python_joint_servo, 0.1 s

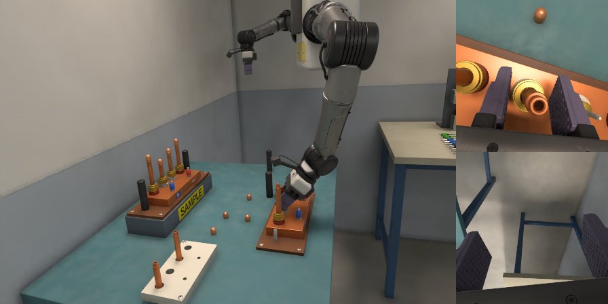R joints 5 102 -13 138 -87 76 -135, 308 -399 413, 0 0 -100, 0 -100 0, 94. L joints 35 82 -117 109 -57 -40 -43, 221 468 78, 65 -8 -76, -11 -99 0, 41. Torso joints 590. Base. Camera 291 1345 519, 9 -95 -30, -99 -7 -8
right.servo_j([0.088, 1.785, -0.219, 2.402, -1.520, 1.328, -2.350])
right.gripper.move(0.094)
left.servo_j([0.603, 1.425, -2.039, 1.910, -1.003, -0.693, -0.747])
left.gripper.move(0.041)
torso.move(0.590)
base.move(0.000, 0.000, 0.000)

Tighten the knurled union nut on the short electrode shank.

right.servo_j([0.089, 1.785, -0.218, 2.401, -1.518, 1.328, -2.351])
left.servo_j([0.601, 1.356, -2.036, 1.996, -0.598, -1.007, -0.725])
